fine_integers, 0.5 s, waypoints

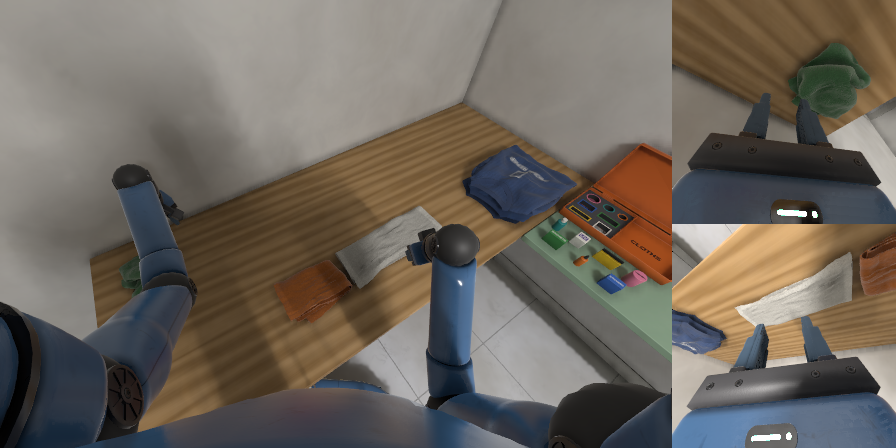R 464 -197 1040, 44 -1 -90, -27 95 -14, 48. L 563 552 965, 8 15 -99, -87 50 1, 38. Base. Head 3 54. Camera 103 4 1657, 58 3 -81, 5 -100 0
46374,-19711,103969,-4128,26606,-1027,4779,56318,55234,96509,-15036,25903,1411,3805,0,0,0,510,9503

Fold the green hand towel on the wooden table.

46330,-19769,96151,-4128,26606,-1027,4779,56316,55216,88723,-15034,25897,1410,3805,-5,-18,0,495,9500
